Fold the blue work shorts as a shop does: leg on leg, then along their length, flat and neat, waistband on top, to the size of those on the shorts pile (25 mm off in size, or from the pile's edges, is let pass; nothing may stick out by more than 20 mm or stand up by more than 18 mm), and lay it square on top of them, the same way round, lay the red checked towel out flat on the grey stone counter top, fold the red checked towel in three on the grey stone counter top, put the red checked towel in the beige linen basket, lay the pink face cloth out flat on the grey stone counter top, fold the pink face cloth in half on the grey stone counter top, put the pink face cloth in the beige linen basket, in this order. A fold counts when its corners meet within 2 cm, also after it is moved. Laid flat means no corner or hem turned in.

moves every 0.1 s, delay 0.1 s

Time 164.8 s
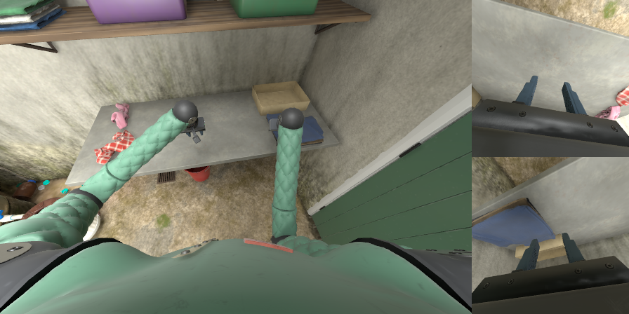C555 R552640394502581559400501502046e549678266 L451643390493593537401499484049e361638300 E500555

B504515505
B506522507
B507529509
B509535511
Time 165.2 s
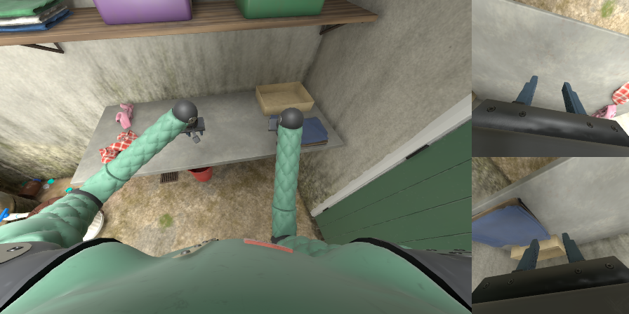C555 R551640394502581559400500502046e545678267 L450643390493593537401498484049e357638301 E500555

B510541513
B511544514
L500498498 B512548516
B513552518
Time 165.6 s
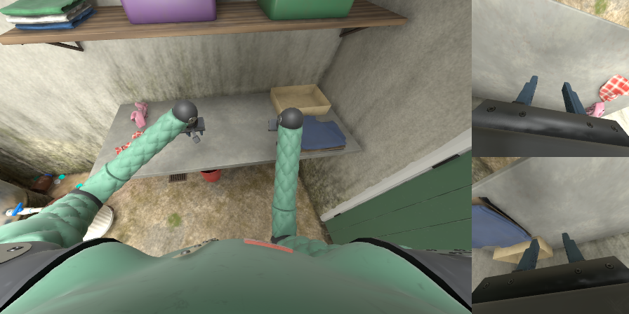C555 R552640394502581559400501502046e548678266 L451644390493593537401499484049e360638300 E500555

B513555518
B514557518
B514555518
B513554518
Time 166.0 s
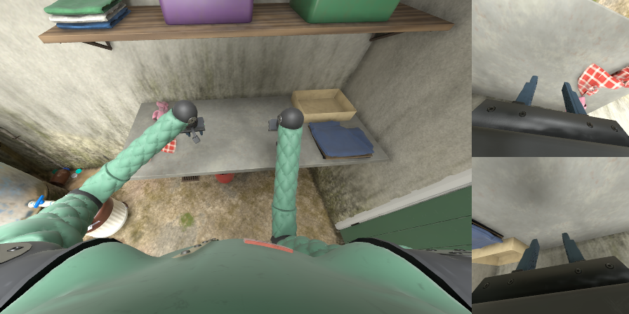C555 R552640394502581559400501502046e545678267 L451643389493593537401499484049e356638300 E500555

B513552517
B513551516
B512548515
B510542514
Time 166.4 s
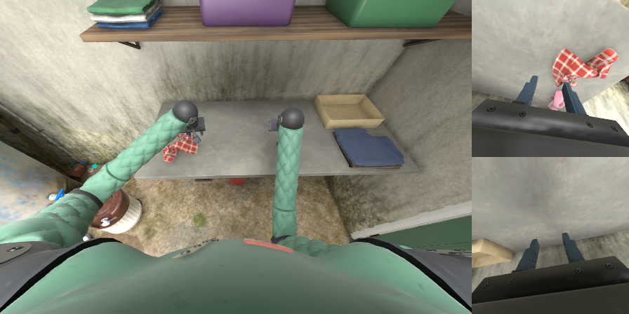C555 R552640394502581559400501502046e549678266 L451643389493593537401499484049e361638300 E500555

B509538513
B508531510
B506525508
B504518506
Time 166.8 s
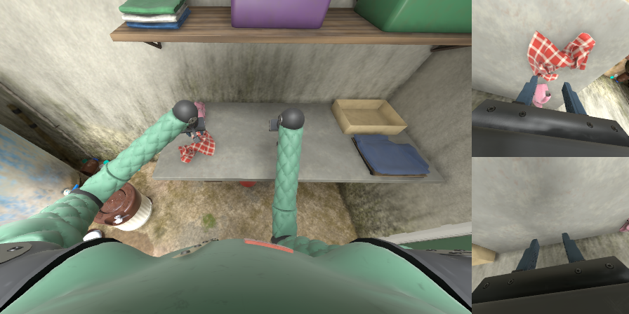C555 R553640394502581559400501502046e548678266 L452644389493593537401499484049e360638300 E500555

B503510503
hold
hold
hold
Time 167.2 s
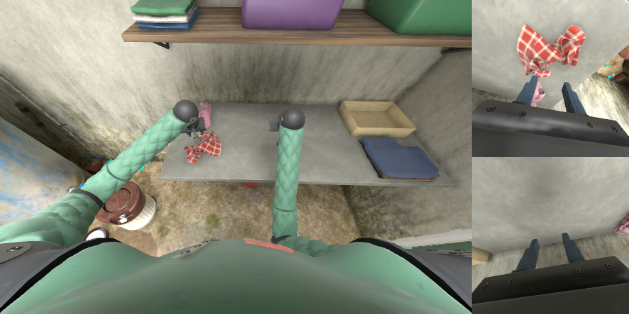C555 R553640394502581559400501502046e550678266 L452643389493593537401499484049e362639301 E500555

hold
hold
Re504499504
Re522500505
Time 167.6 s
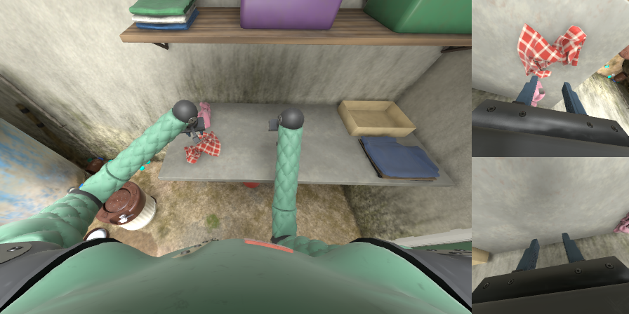C555 R552640394502581559400501502046e548678266 L451643389493593537401499484049e360638300 E500555

Re540501506
Re546499507 L503498499
Re547497508
Re547495509
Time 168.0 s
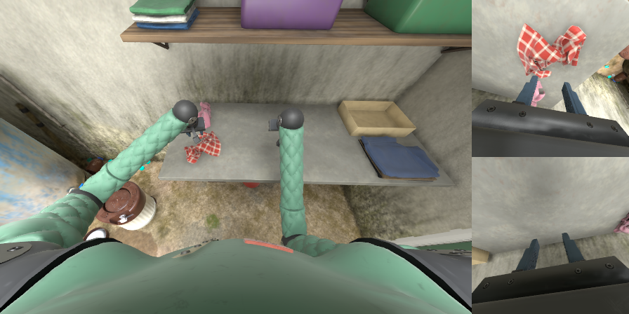C555 R552640394502581559400501502046e563678267 L451643389493593537401499484049e361638300 E500555

Re546493510
Re544491510
Re544489511
Re544487512
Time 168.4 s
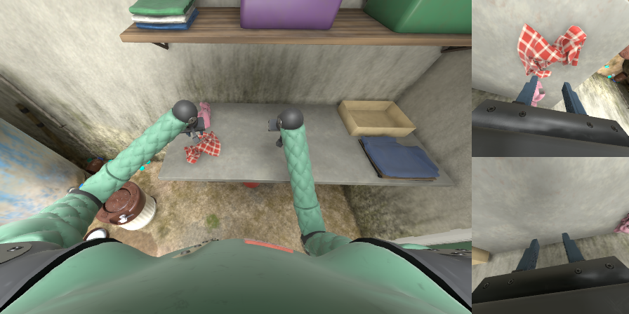C555 R552640394502581559400501502046e583676269 L451643389493593537401499484049e360638300 E500555

Re543486512
Re541484513
Re541481513
Re540480513
